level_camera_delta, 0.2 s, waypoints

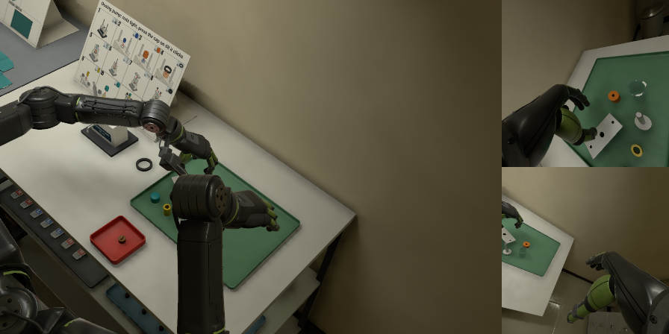R 62 790 557, 0 100 0, 76 0 65, 96, tips 15 -12 123, 21 106 124, 4 106 125, -13 107 122, -28 104 102. L -29 1085 958, 0 100 0, -99 0 -15, 44, tips 15 -17 125, 23 -76 125, 6 -76 125, -10 -40 66, -22 -39 60. Base. Camera 2017, 8 74 67, 99 -11 0

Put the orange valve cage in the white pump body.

R500500500500500500500 L536526471501502500499t500500500m500500500r500500499l500500500 B500500500
